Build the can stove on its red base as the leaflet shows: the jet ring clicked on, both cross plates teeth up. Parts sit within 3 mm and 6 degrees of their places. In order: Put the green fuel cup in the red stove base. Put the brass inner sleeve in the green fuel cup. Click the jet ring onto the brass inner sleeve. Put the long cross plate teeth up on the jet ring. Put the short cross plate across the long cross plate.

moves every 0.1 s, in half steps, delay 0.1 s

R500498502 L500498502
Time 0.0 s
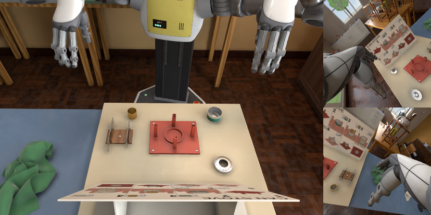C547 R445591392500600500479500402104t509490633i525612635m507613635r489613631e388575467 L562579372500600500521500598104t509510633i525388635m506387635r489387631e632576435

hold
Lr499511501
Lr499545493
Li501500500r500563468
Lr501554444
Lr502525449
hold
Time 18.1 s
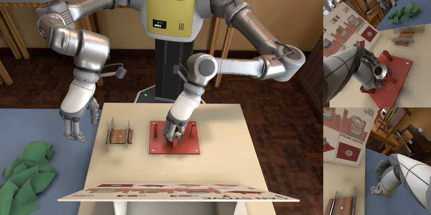C547 R449632353500600500454500411045t514520634i525581635m507582635r489543571e410594446 L515653369498600499553502585048t513482634i526417635m507418634r489453560e613619421

Lt504459487
Lt504459487
Lt504459487
L502494502t504459487
L502492502t504459487
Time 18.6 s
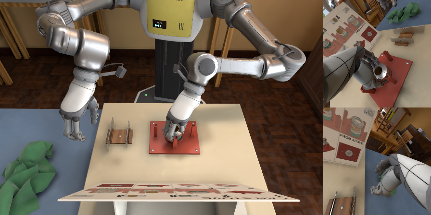C547 R450631353500600500454500411045t514520634i525581635m507582635r489543571e410593446 L515653370499600499553501585048t513482634i526417635m507418635r489453560e613619421

L502488502t504459487
Lt504459487
L502492500t504459487
Lt504459487
Lt504459487
R502500502500502500500t500501500i500499500m500499500 L502496500t503468492i498516497m500514496
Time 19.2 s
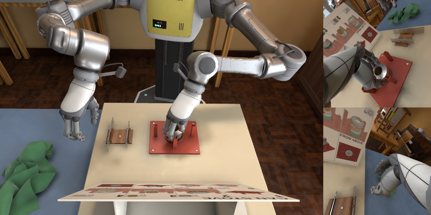C547 R450631353500600500454500411045t514520634i525581635m507582635r489543571e410593446 L515652370499600499553501585048t513482634i526417635m507418635r489453560e613618421

R504502506500508500500t501505500i500495500m500495500 L502502498t501489499i499506500m500505499
R506506512500516500500t501508500i500492500m500492500 L502508496t500501500i500499500m499500500
R508512518500526500500t502510500i500490500m500490500 Lm499499500
R512516520500532502500t502510500i500489500m500489500 L502502498500498500500i500499500
R514518522500536502500t500503499i500498499m500498499 Lt500499500i500499500m500498500
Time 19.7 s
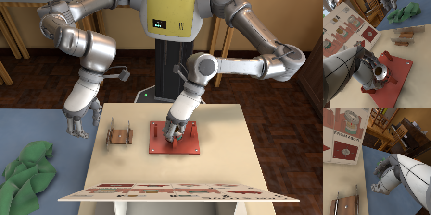C547 R451634355500600500442500419027t515529634i525572635m507572635r489543571e411594446 L515653369499600499553502585052t513485634i526416635m507418635r489453560e613619421

R514518522500538500500t501515496i499492498m499493497r500500498 L502500500t500501500i500497500m499496500
R514520522500538500500t500499500i500498500m500498500r500500501 Lt499506500i500494500m499491501r500501503
R514520522500538500500t500500501r500500501 L502496500t499509499i500491500m499486501r500501506
R512520524502538502500i501503501m500502502e536492484 L502476500t499507500m498484501
R512520524502538502500t501515496i499494498m499494498r500500498e536476488 L502450498500500500500t500502500m498487500r500501506
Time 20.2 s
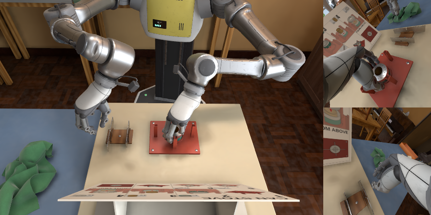C547 R454639361501600500418500443016t516534634i525566635m507567635r489543571e417594443 L515653369499600499553501585067t512492634i526408636m508409635r489454565e613619421

R512518522500538500500t500499500i500500501m500499500r500500499e536474488 L506420492500510500500i499500500m498493499r500502505
R512520524500538500500t500502500i500499500m500499500e538480488 L514408482500520500500m500501500
R512518524500536500500t499493502i501503501m501503501r500500501e538482488 L528414458500528500500t500499500i500501500m501505500r500501502
R510520522500536500500e542484486 L544438434500532498500m501507500
R510522518502536500500r500500501e544488488 L556458416500532498500m501506500
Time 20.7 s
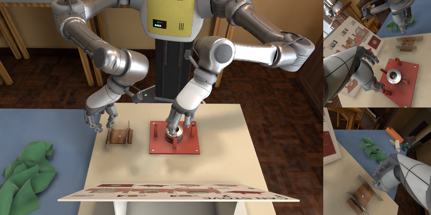C547 R458646367500600499402500478014t516536634i526566635m507566635r489543571e427587439 L521632360499600500568501573071t512492634i526407635m507403635r489457571e614605420

R508520516502534500500e540500488 L559478408500532500500
R506516514502526500500e532506490 L559492408498532500500r500500501
R502510510500518500500e522504494 L555500416498530500500
R500504506500510500500e518500496 L542502436498524500500
Re510504498 L528502458498516498500
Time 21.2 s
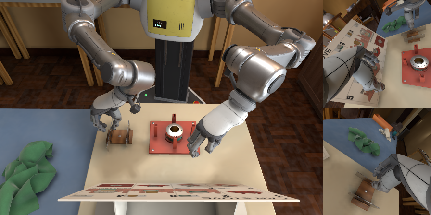C547 R460650369500600500400500500015t516535634i526566635m507566635r489543571e433586438 L536631337499600501585501552069t512492634i526407635m507407635r489457572e609601417

L514500480496508498500
hold
R498500504
hold
hold
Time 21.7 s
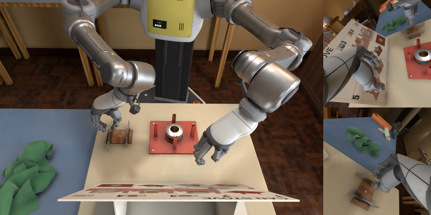C547 R460650369500600500400500500015t516535634i526566635m507566635r489543571e433587438 L538631334499600499587501549069t512492634i526407635m507407635r489457572e607601416

R498498502
R498508502t500502500i500497500m500497500
R496528502t501504500i500495500m500496500e510504498
R496534502m500496500
R496522502i500495500m500496500
R498510504500498498500t500503500i500495500m500496500
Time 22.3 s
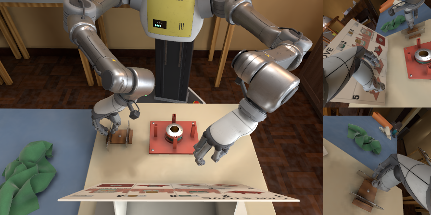C547 R459656369500600500400500500006t517539634i526561635m507562635r489543571e434588437 L538631334500600499587501549069t512492634i526407635m507407635r489457572e607601416

Ri500495500m500496500
Rt500503501i500495500m500495501
Rt500503501
Rt500501499i499498499m499500499
Rt501506497i499497498m499499498r500500498
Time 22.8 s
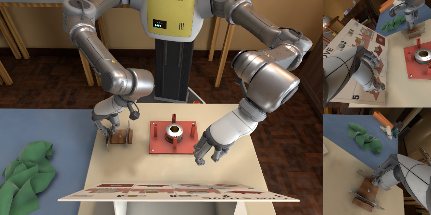C547 R459656369500600500400500499000t517540635i526556636m507557636r489543571e434588437 L538631334500600499587501549069t512492634i526407635m507407635r489457572e607601416

R498492502t501510495i498496497m499497497r500500497
R498478502t501511496i499495498r500500497
R500464502500492500500t501509497m500496498r500500497
R504458504500480500500t500509497r500500497
R508454504498472502500t500509497r500500497
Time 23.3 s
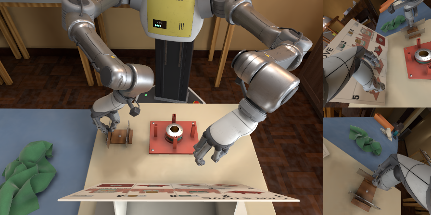C547 R460650369500600500400500492000t517542633i526556635m507557634r489544567e432584438 L538631334500600499587501549069t512492634i526407635m507407635r489457572e607601417

R516450504498466502500t500509497i498495498r500500497
R526452502500464502500t500509497r500501497
R536458502500462500500t500509497r500501497
R542464504500462500500t500509497r500501497
R544470504500462500500t500509497r500501498
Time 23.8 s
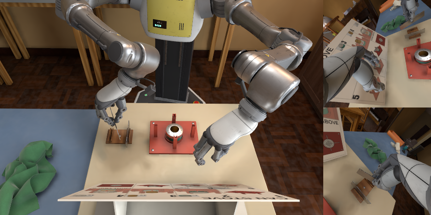C547 R467639369498600500408498460000t517542633i525556635m507557634r489545562e430575441 L538631334500600499587501549069t512492634i526407635m507407635r489457572e607601416

R548476504498462500500t500509497
R552480504498462500500t500509497r500502499
R552486504498462500500t500509497
R552490504498464500500t500509497
R552492504498464500500t500509497
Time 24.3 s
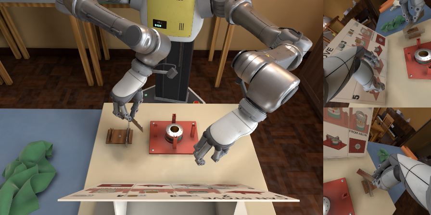C547 R481635369498600498428497431000t517542633i525556635m507557634r489547560e432571441 L538631334500600499587501549069t512492634i526407635m507407635r489457572e607601416

R554492502498462500500t500509497
R554496502498462500500t500509497
R554498504498462500500t500509497
R552500504498462500500t500509497
R552502504498462500500t500509497
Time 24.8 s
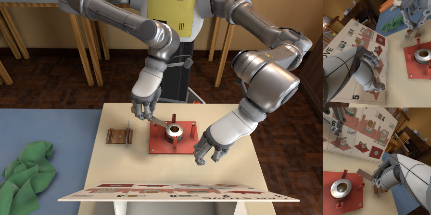C547 R496634369498600496456495410000t517542633i525556635m507557634r489547560e435571441 L538631334500600499587501549069t512492634i526407635m507407635r489457572e607601416

R552504504498462500500t500509497
R552506504498462498500t499509497
R550508504498464498500t499509497
R548510504498464498500t499509497
R542510504498468498500t499509497
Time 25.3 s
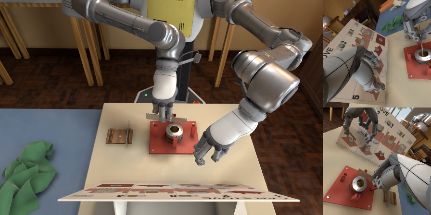C547 R509636369499600494486494401000t517542633i525556635m507557634r489547560e436573440 L538631334500600499587501549069t512492634i526407635m507407635r489457572e607601416

R528510502498478498500t499509497
R514508502498486498500t499509497
Rt499509497
Rt499509497
Rt499509497
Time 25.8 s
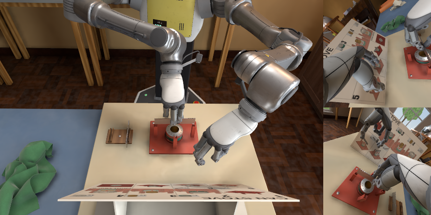C547 R514639369500600493501493400000t517542633i525556635m507557634r489547560e437576439 L538631334500600499587501549069t512492634i526407635m507407635r489457572e607601416

Rt499509497
R500502502500502500500t499509497
R502508502498504502500t499509497
R502514504496504502500t499509497
R500514504t499509497
R498516504t499509497
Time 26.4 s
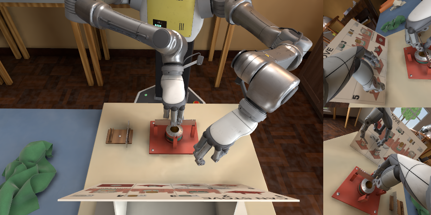C547 R515640369500600492499492400000t517542633i525556635m507557634r489547560e438577438 L538631334500600499587501549069t512492634i526407635m507407635r489457572e607601416

R498514502t499509497
R498512502t499509497
R498510502t499509497
R500506504t498509497
Rt498509497
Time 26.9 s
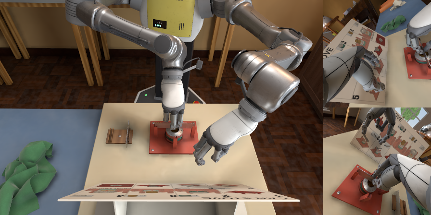C547 R515645369499600492499492400000t517542633i525556635m507557634r489547560e438579438 L538631334500600499587501549069t512492634i526407635m507407635r489457572e607601416

Rt498509497
Rt498509497i499496498
Rt498509497
Rt499504498i500498499m500498499 Lt501497500i500503500m500504500
Rt500499500i500500501m500499500 Lt501493500i500507500m500507500
Rm500501500 Lt502490500i500510500m500510500
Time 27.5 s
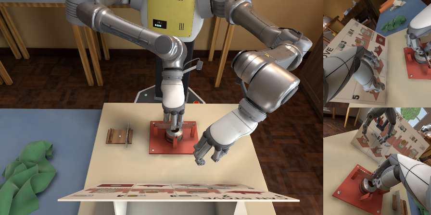C547 R515645369499600492499492400000t517542633i526556635m507557634r489547560e438579438 L538631334500600499587501549068t512491634i526407635m507408635r489457572e607601416

Ri500501500 Lt502489500i500511500m500511500
Rt500499500m500502500 Lt502490500i500511500m500511500
Ri500502499m500502500 Lt502491500i500511500m500511500
R498488502t499495500i500506500m500505500 L490500506t501491500i500511500m500511500
R498472502t499491500i500512500m500510500r500498505 L474504514500506500500t501491500m500505500
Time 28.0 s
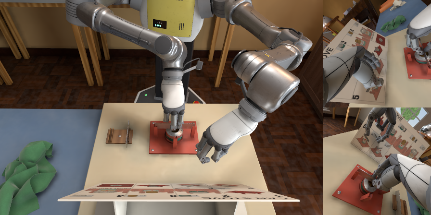C547 R515645369499600492499492400002t517540633i526557635m507559634r489547560e438579438 L538631334500600499587501549037t514477634i526424636m507424635r489457572e607601416

R486458508t498488501i500514501m500513501r500497507 L450508524500512500500t501491500i500506500m500505500
R468458520502500500500t498487501i500514500m500513501r500497507 L428514534500516500500t500498499i499503499m500503499
R444458536504500500500t498488500i500512500m500512501r500499506 L412518543500518498500t501487496i498509498m499510497r500500497
R424460550504500500500t498490500i500509500m500510500 L406520545500520498500t500500501i500501500m500502500r501500500
R412464561506500500500t499495500i500506500r500500503 L406520547502520500500t500500501
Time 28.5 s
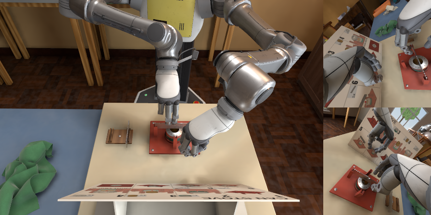C547 R507635374499600493499493400039t514523634i526578635m507577635r489543569e427572443 L521635341500600499593500538010t517463632i525436634m507436634r489456570e599605414

R408474567506500500500t500499500 L408520547502520500500t499502501i501499500m500500501r500500501
R408484569508500500500 L410522545500520500500t501485495i499508498m499507497r500500498e444510486
R408492569 L410522543500522500500t500500501i500499500m500499500r499500500
R410498569506500500500 L410522545500522502500i500497501r500500501
R410504569508500500500 L410522545500520502500
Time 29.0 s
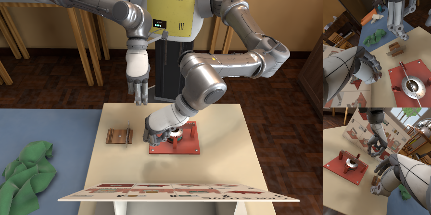C547 R483630391500600496499496400046t514520634i526582635m507582635r489543571e402568457 L497641353501600500598499519006t517459633i525437634m506437634r489457570e586608411

R422506558 L412524543500518500500
R444504542 L416524540500518500500
R468502526504500502500 L432524534500516500500
R488502512 L456520524500512502500
L476514514500508502500
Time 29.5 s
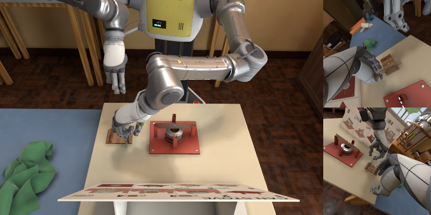C547 R468631403500600499499499400046t514520634i526582635m507582635r489543571e391568468 L476648362501600501600499503015t516465635i525434635m507434635r489457572e571612410

hold
hold
hold
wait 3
R504498502 L504498502
hold
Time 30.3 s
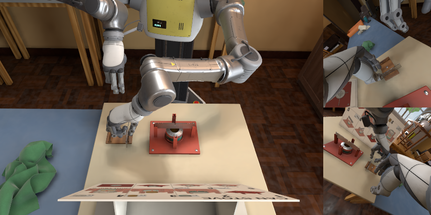C547 R468632403500600500499500400046t514520634i526582635m507582635r489543571e391568467 L474649363500600501600500500015t516465635i525434635m507434635r489457572e570613410

hold
hold
L502520504t501496499i500502500m500501500
L504538504498498500500t501493499i500505500m500504500e502520502
L504534504t501494500e500514500
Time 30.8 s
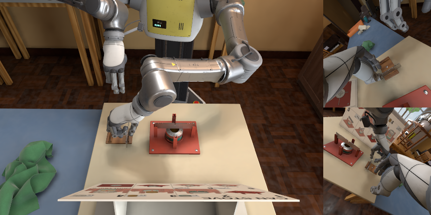C547 R468632403500600500499500400046t514520634i526582635m507582635r489543571e391568467 L474653364500600501600500501013t516463634i525435635m507434635r489457572e571615410

L502516502i500505500m500504500
Lt500497500i500505500m500504500
L500500504t501496500i500505500m500504500
Lt501496500i500505500m500505500
Lt500501500i500501500m500505500
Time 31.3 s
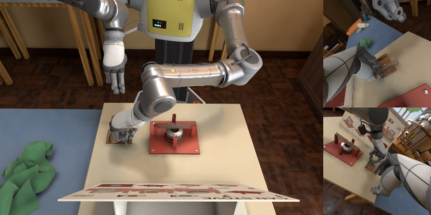C547 R468632403500600500499500400046t514520634i526582635m507582635r489543571e391568467 L474656364500600500600500501001t517458635i526441636m507440635r489457572e571616411

Lt500497499i499503499m500501500
L502496502t501491497i499504498m500501498r500500498
L502484502t502486495i499505498m499502498r500500497
L504466502t501486495i499506497m499504497r500500497
L516442502500500502500t501488496r500500497
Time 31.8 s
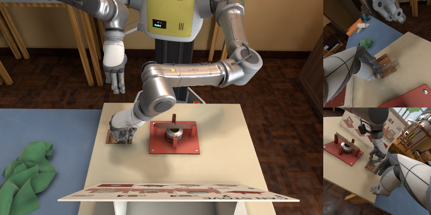C547 R468632403500600500499500400046t514520634i526582635m507582635r489543571e391568467 L474654364500600500600500501000t517456634i526442636m507441635r489456569e572614410

L534424502t501489496i498507497m500505498r500500497
L562424504500502504500t501489496r500500497
L584432504t501489496r500500497
L602448501502500504500t501489496r500499497
L610462501502500504500t501489496r500499497e588490515
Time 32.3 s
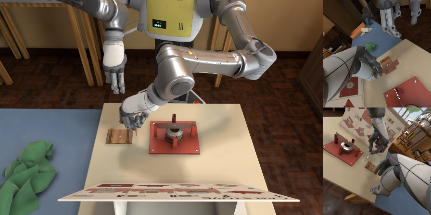C547 R468632403500600500499500400046t514520634i526582635m507582635r489543571e391568467 L486638364498600499600502501000t517456634i526442635m507442635r489456565e582608410

L612478501502500504500t501489496r500499497e590496521
L604490503502500504500t501489496e580504524
L578508504t501489497r500499498e556512520
L548518502t501489497e532514514
L522514502502500500500t501489496r500498499e512512506
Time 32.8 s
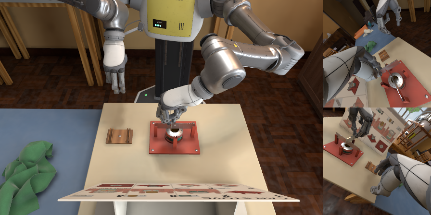C547 R468631403500600500499500400046t514520634i526582635m507582635r489543571e391568467 L512633364494600499600506501000t517456634i526442635m507442635r489455561e605608416

L506504502t501489496e500502500
Lt501489496
Lt500489496
Lt500489496
Lt500489496
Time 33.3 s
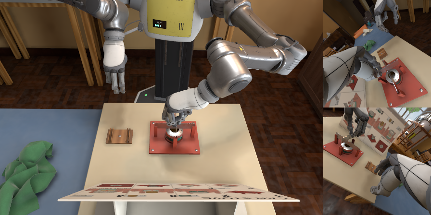C547 R468632403500600500499500400046t514520634i526582635m507582635r489543571e391568467 L515636364494600500600506501000t517456634i526442635m507442635r489453560e607609417

Lt500489496
L498498502t500489496
Lt500489496
Lt500489496
Lt500489496
L500498504t500489496
L500502502t500489497
L500508500502500498500t500489497
L498516500502500496500t500489496
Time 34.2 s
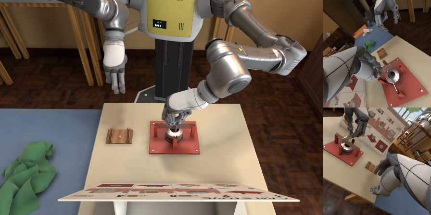C547 R468632403500600500499500400046t514520634i526582635m507582635r489543571e391568467 L515636364494600500600506501000t517456634i526442635m507442635r489453560e607609417

L498520502t500489496
L500520502t500489496
L502518502t500489496
L500518502t500489496
L500518502t500489496
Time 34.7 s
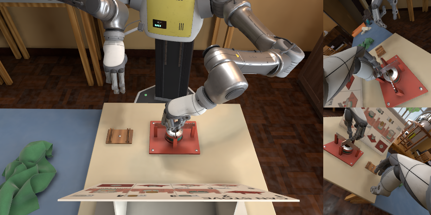C547 R468632403500600500499500400046t514520634i526582635m507582635r489543571e391568467 L515642364496600501600504501000t517456634i526442635m507442635r489453560e606611417

L500514502t500489496
L500508504t500489496
L500504504t500489496
Lt500489496
Lt500489496
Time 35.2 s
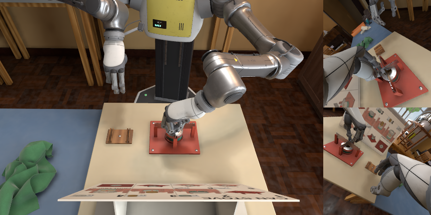C547 R468632403500600500499500400046t514520634i526582635m507582635r489543571e391568467 L515645364495600501600505501000t517456634i526442635m507442635r489453560e606613417

Lt500489496
Lt500489496
Lt500495498i499503499m500503499
Lt500500501i500501500m500501500
Lt500501500i500499500m500499500
hold
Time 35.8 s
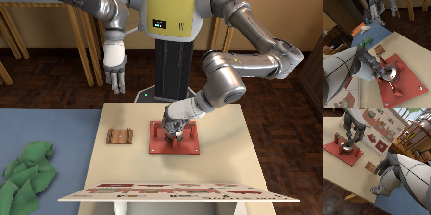C547 R468632403500600500499500400046t514520634i526582635m507582635r489543571e391568467 L515645364495600501600505501000t517457635i526442636m507442635r489453560e606613417

Lt500500499i500498500m500498500
Lt500501500m500498500
L500490502t499505500i500495500m500495500
L500472502t499508500i500492500m500492500r500502505
L508460502t498511500i500490500m500490500
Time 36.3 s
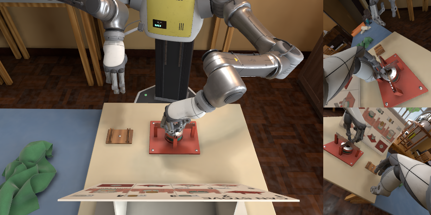C547 R468632403500600500499500400046t514520634i526582635m507582635r489543571e391568467 L515643364496600501600504501010t516462634i526436636m507436635r489454561e606612417

L524456504t498511500i500489500m500489500r500501506
L548452508500500498500t498512500i500489500m500489500r500501506
L568442514500500496500t498511500i500489500m500489500r500501505
L578442526500500496500m500493500r500501504
L580450536500500496500r500501502
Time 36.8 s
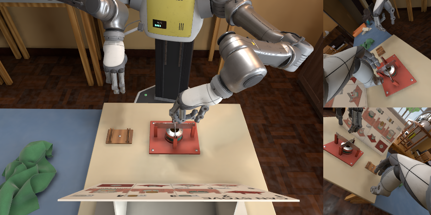C547 R468632403500600500499500400046t514520634i526582635m507582635r489543571e391568467 L528629366497600500600503501043t514478635i526420636m507419635r489456570e616605420

L572466536500500496500e556474532
L556480528500500496500
L534492518
hold
hold
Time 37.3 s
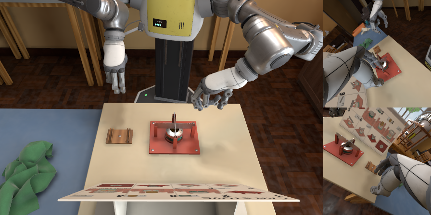C547 R468632403500600500499500400046t514520634i526582635m507582635r489543571e391568467 L541625372499600500600501502045t514480635i526419636m507418635r489457571e626601427

hold
hold
L500498504
hold
hold
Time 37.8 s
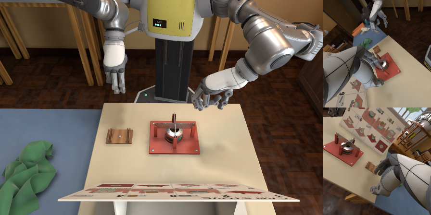C547 R468632403500600500499500400046t514520634i526582635m507582635r489543571e391568467 L541625372500600500600500501045t514480635i526419636m507418635r489457571e626601427

hold
hold
hold
hold
hold
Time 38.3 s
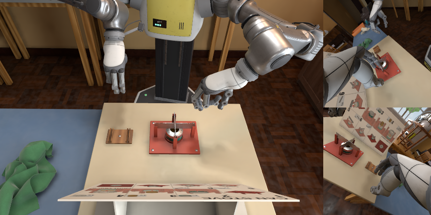C547 R468632403500600500499500400046t514520634i526582635m507582635r489543571e391568467 L541625372500600500600500501045t514480635i526419636m507418635r489457571e626601427

done
